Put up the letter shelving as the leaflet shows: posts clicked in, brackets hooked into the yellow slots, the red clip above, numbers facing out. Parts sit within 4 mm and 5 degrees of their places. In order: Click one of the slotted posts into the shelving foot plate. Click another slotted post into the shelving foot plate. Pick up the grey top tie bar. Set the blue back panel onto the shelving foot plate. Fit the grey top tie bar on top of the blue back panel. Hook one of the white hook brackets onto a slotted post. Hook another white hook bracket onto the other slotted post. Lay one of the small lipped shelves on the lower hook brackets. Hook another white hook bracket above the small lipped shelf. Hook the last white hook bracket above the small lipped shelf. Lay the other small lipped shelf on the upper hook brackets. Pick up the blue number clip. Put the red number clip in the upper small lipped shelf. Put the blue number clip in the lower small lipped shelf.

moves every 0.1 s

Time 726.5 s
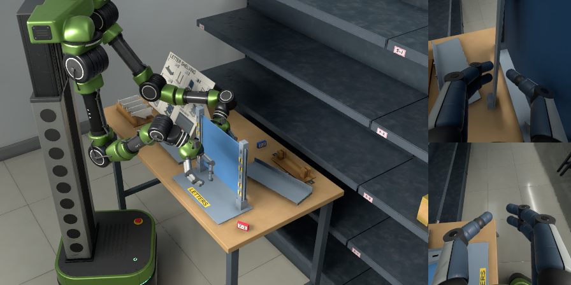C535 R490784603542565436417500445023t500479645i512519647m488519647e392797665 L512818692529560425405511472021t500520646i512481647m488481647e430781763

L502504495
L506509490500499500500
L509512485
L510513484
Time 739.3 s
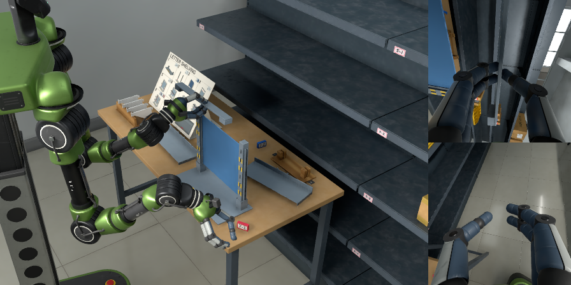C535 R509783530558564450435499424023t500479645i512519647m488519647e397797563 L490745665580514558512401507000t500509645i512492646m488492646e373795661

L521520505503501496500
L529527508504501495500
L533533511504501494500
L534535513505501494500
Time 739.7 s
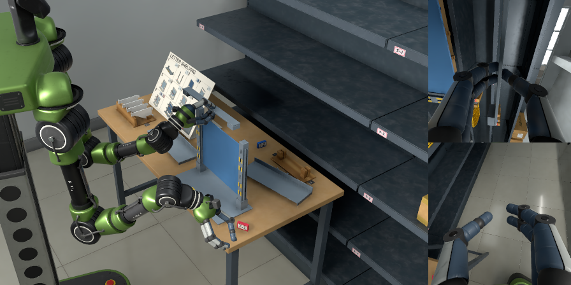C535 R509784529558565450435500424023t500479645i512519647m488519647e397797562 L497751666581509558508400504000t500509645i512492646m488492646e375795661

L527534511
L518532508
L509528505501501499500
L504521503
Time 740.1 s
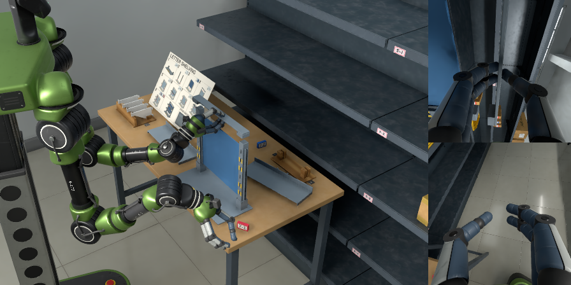C535 R509784530558565450435500424023t500479645i512519647m488519647e397797562 L506763670582503558504400500000t500509645i512492646m488492646e378794661

L501513502
hold
hold
hold
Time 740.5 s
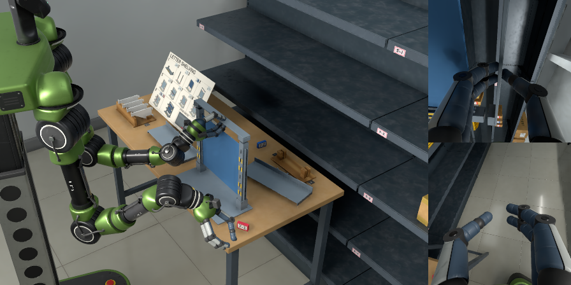C535 R509784530558565450435500424023t500479645i512519647m488519647e397797562 L507767670582503557503400500000t500509645i512492646m488492646e378794662

hold
L499501500
L499503500
L499504501
L499503501
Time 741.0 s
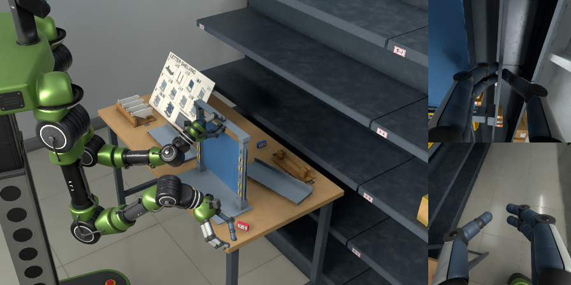C535 R509784530558565450435500424023t500479645i512519647m488519647e397797562 L507768670582503557503400500000t500509645i512492646m488492646e378794662

hold
hold
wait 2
L499500499500501500500
L499500498
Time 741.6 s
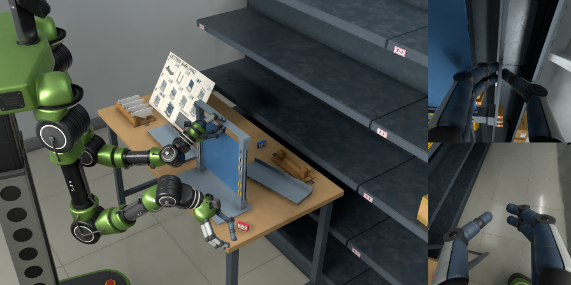C535 R509784530558565450435500424023t500479645i512519647m488519647e397797562 L507769670582503557503400500000t500509645i512492646m488492646e378794662

L499501498
L498502499
L498503500
L498504501
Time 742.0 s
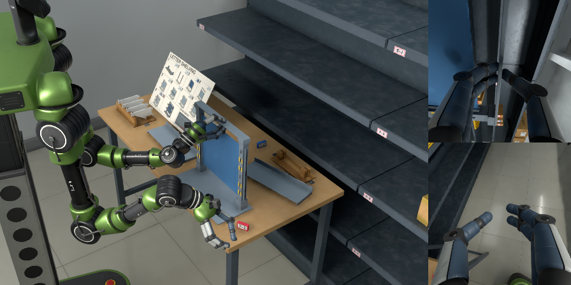C535 R509784530558565450435500424023t500479645i512519647m488519647e397797562 L507769669582503556504400500000t500509645i512492646m488492646e377794662

L499505501
L499506501
L499506500
L498506500
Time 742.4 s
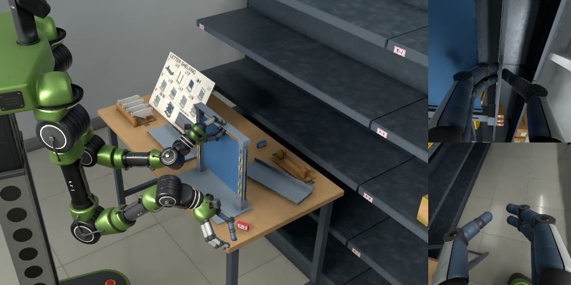C535 R509784530558565450435500424023t500479645i512519647m488519647e397797562 L507772669582503556503400500000t500509645i512492646m488492646e377794662

L498506500
L498506501
hold
hold
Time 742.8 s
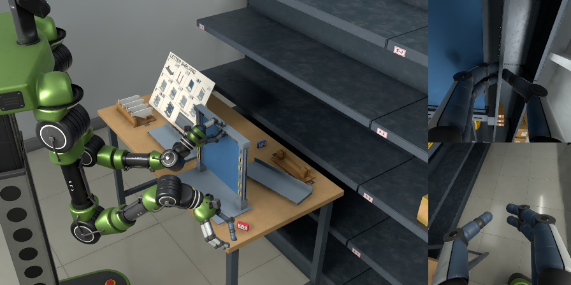C535 R509784530558565450435500424023t500479645i512519647m488519647e397797562 L507773669582503556503400500000t500509645i512493646m488493646e377794662

L499501501
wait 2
L499500501t500489495i500514493m500512494
L498499500t500499500i500501500m500501500
L495500498t500501500i500499500m500499500
L491500496t500502500i500497500m500497500
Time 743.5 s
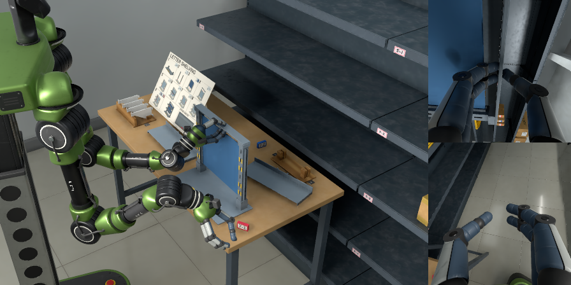C535 R509784530558565450435500424023t500479645i512519647m488519647e397797562 L506773669582503557503400500004t500512646i512491647m488491646e377795662

L485500491t500503499i500497499m500497499
L480499488t500506500i500492500m500493500
L478498486t500507499m500493500
L480497487t500505500
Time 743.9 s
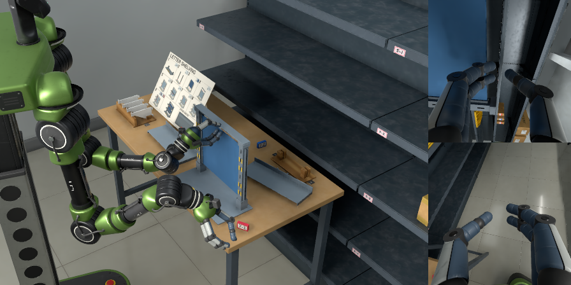C535 R509784530558565450435500424023t500479645i512519647m488519647e397797562 L501773665583503556504400500017t500518645i512484647m488485646e373795662

L486498491t500501500
L492498496m500498501
hold
hold
hold
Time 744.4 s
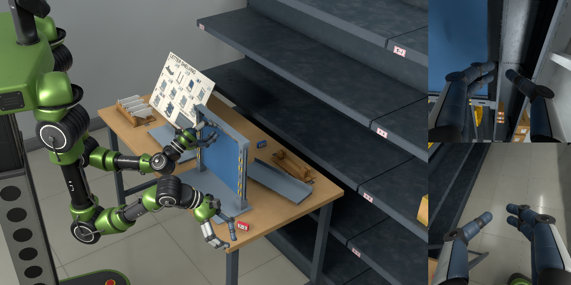C535 R509784530558565450435500424023t500479645i512519647m488519647e397797562 L498773663582503556504400500019t500518645i512483647m488482647e371796662

L494501505497499497500t500502500i500498500m500499500
L489503511493497494500
L482506518489495490500
L477507523485494486500
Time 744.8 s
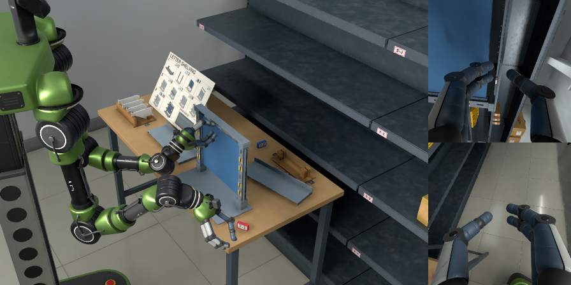C535 R509784530558565450435500424023t500479645i512519647m488519647e397797562 L496774666581502558499400506022t500520645i512481647m488481647e370796663

L474509525484493484500
L473509527483492482500
L473510527484492482500
L473509528484492481500
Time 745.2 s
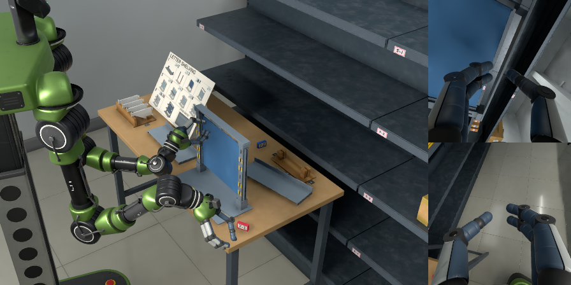C535 R509784530558565450435500424023t500479645i512519647m488519647e397797562 L488777675577499564479405523022t500520645i512481647m488481647e367797664

L474510528484492481500
L475510529484492481500
L476510529484492482500
L476510530484491482500
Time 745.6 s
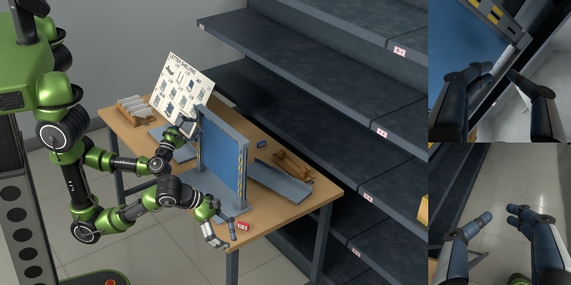C535 R509784530558565450435500424023t500479645i512519647m488519647e397797562 L480780684571496571458417537022t500520645i512481647m488481647e365797665

L477510530484491481500
L478510530484491481500
L480511531484491481500
L481511531484491482500
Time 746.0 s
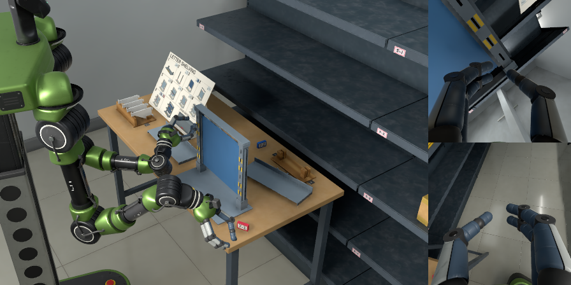C535 R509784530558565450435500424023t500479645i512519647m488519647e397797562 L473784694563495577439435546022t500520645i512481647m488481647e365797665

L481511531485491482500
L481511531485491482500
L482511531485490481500
L482511532484490481500
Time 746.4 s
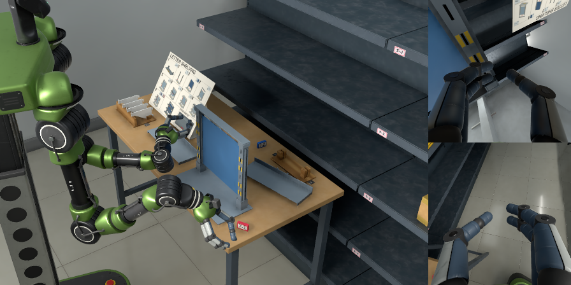C535 R509784530558565450435500424023t500479645i512519647m488519647e397797562 L467788704554497584424457548022t500520645i512481647m488481647e366797666

L483511532484490481500
L482511531484491482500
L482511531485491482500
L482511530485491481500
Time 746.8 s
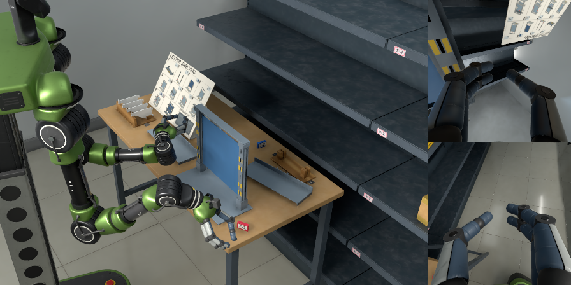C535 R509784530558565450435500424023t500479645i512519647m488519647e397797562 L462791714545502589412483545022t500520645i512481647m488481647e366797667

L482511530485491481500
L482510530485490481500
L482510530485490481500
L482510529485491481500
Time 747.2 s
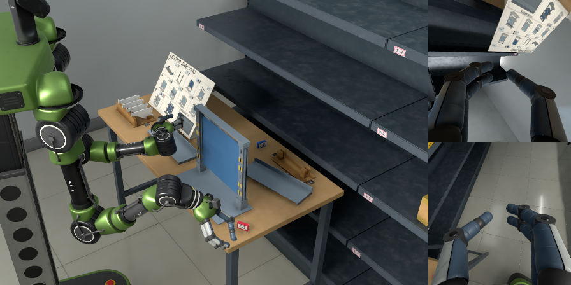C535 R509784530558565450435500424023t500479645i512519647m488519647e397797562 L456795724537508592407509536022t500520645i512481647m488481647e366797668

L481510528485491481500
L481510528485491481500
L481510528485490481500
L482510528485490481500
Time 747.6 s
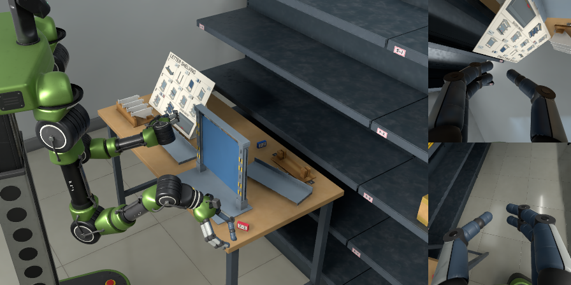C535 R509784530558564450435500424023t500479645i512519647m488519647e397797562 L450799733530517594409533524022t500520645i512481647m488481647e365797669

L482510528485490481500
L482510528486491481500
L481510527486491481500
L481510527486490481500
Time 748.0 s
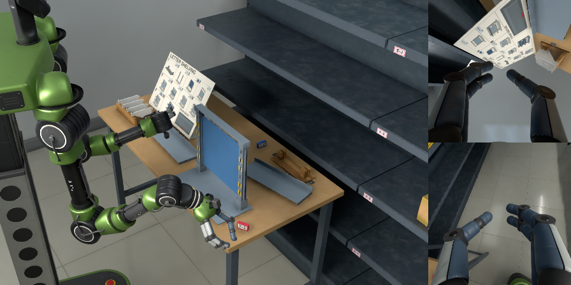C535 R509784530558565450435500424023t500479645i512519647m488519647e397797562 L445803743525526593416554507022t500520645i512481647m488481647e363797671

L481510527485490481500
L482511527485490481500
L482511527485490481500
L482511527485490481500
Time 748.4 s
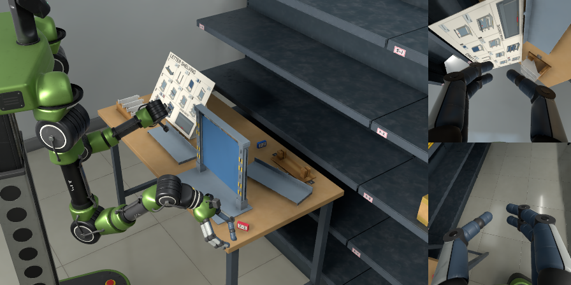C535 R509784530558564450435500424023t500479645i512519647m488519647e397797562 L439807751521537591430570488022t500520645i512481647m488481647e363797672

L482510528485490481500
L481510528485490481500
L481510528486490482500
L481510527486490481500
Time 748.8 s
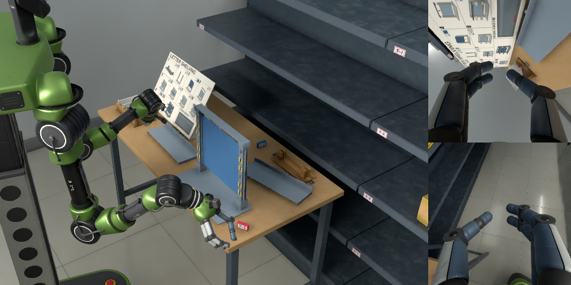C535 R509784530558564450435500424023t500479645i512519647m488519647e397797562 L434810760520547586448579468022t500520645i512481647m488481647e362797674

L481510527486490481500
L481510527486490481500
L481510527486491481500
L481509527486491481500
